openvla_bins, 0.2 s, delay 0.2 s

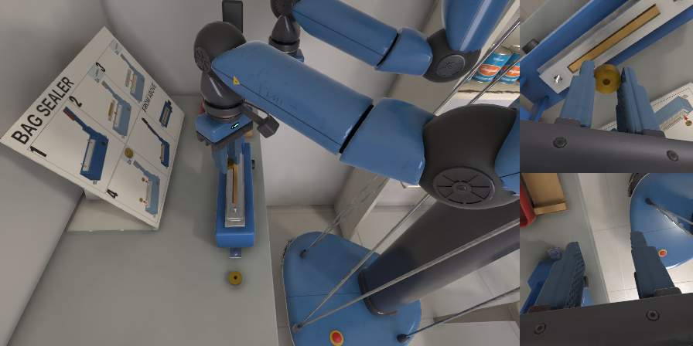R 46 -196 664, -6 65 76, 100 -1 8, 46. L -67 -24 521, -6 66 75, -68 53 -51, 25. Base. Camera 518, 5 -65 -76

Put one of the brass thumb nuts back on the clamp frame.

128 128 128 128 128 128 124 130 126 143 128 129 130 0 128 128 128
